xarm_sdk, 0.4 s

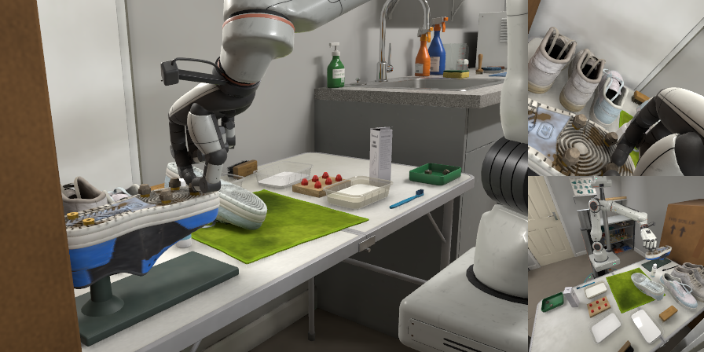R 449 345 858, 11 -4 -99, 96 -24 12, 2, tips 27 49 155, 26 81 158, 9 64 89, -14 60 80, -31 60 73. Base. Camera -164 844 1072, 66 -71 -24, -73 -68 -3
arm.set_servo_cartesian([448.8, 345.5, 858.0, 173.2, 0.4, 75.8])
arm.set_gripper_position(10)
arm.move_thumb(27.4, 49.5, 154.8)
arm.move_index(25.8, 80.7, 157.8)
arm.move_middle(9.2, 63.9, 88.9)
arm.move_ring(-14.4, 60.1, 79.8)
arm.move_little(-31.2, 59.6, 72.5)
base.move(0.0, 0.0, 0.0)

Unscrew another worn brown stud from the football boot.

arm.set_servo_cartesian([450.8, 347.1, 856.6, 173.3, 0.3, 103.7])
arm.set_gripper_position(0)
arm.move_thumb(27.8, 76.4, 139.7)
arm.move_index(31.4, 54.1, 139.1)
arm.move_middle(9.0, 63.3, 89.2)
arm.move_ring(-14.4, 60.4, 79.7)
arm.move_little(-30.3, 59.0, 72.9)
base.move(0.0, 0.2, 0.0)
